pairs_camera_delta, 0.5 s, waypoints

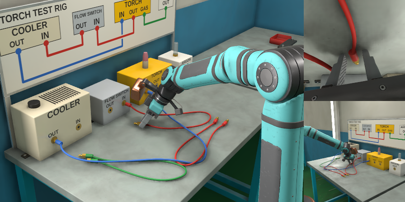R -33 83 1450, -52 72 46, -16 45 -88, 32. Camera 750, 2 -89 -45

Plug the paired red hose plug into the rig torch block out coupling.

position x=+1 y=-4 z=-3 rotation rx=-0.1 ry=-0.7 rz=+0.2 grip=-32
